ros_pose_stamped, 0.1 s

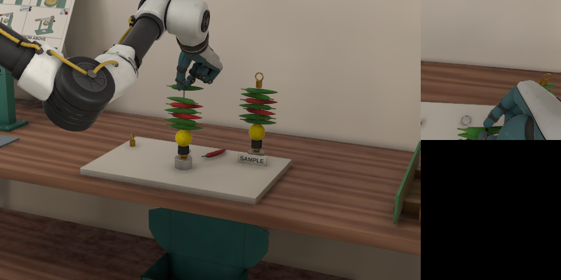R 540 -439 1031, 15 44 -88, 95 -32 1, 1, tips 16 34 124, 16 55 125, 7 45 62, -11 42 56, -22 42 51. Base. Camera -836 -1057 1380, 88 36 -30, 38 -92 2
pose: {position: {x: 0.5400, y: -0.4392, z: 1.0315}, orientation: {x: -0.787, y: -0.567, z: -0.198, w: 0.139}}
gripper: {position: 0.0006}
thumb: {thumb_x: 0.0159, thumb_y: 0.0344, thumb_z: 0.1238}
index: {index_x: 0.0162, index_y: 0.0551, index_z: 0.1251}
middle: {middle_x: 0.0069, middle_y: 0.0450, middle_z: 0.0623}
ring: {ring_x: -0.0106, ring_y: 0.0424, ring_z: 0.0559}
little: {little_x: -0.0222, little_y: 0.0418, little_z: 0.0511}
base: {forward: 0.0000, left: 0.0000, turn_left: 0.000}

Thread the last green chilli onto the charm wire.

pose: {position: {x: 0.5400, y: -0.4394, z: 1.0188}, orientation: {x: -0.787, y: -0.567, z: -0.197, w: 0.139}}
gripper: {position: 0.0000}
thumb: {thumb_x: 0.0164, thumb_y: 0.0452, thumb_z: 0.1203}
index: {index_x: 0.0180, index_y: 0.0445, index_z: 0.1211}
middle: {middle_x: 0.0068, middle_y: 0.0449, middle_z: 0.0622}
ring: {ring_x: -0.0103, ring_y: 0.0422, ring_z: 0.0559}
little: {little_x: -0.0217, little_y: 0.0414, little_z: 0.0511}
